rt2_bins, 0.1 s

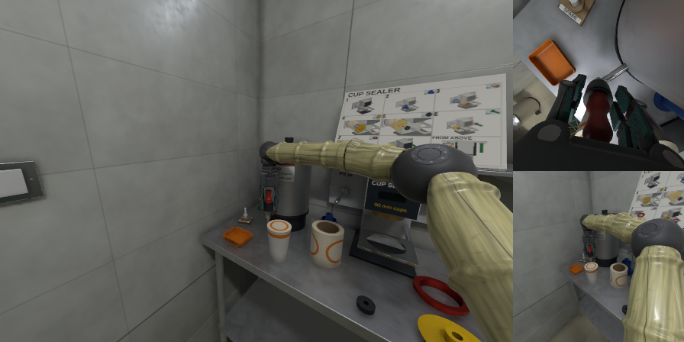R 853 75 169, -1 0 -100, 21 -98 0, 52. Base. Camera 142 15 477, 96 16 -22, 16 -99 0

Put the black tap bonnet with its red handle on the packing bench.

0 128 128 128 128 128 128 137 128 128 128
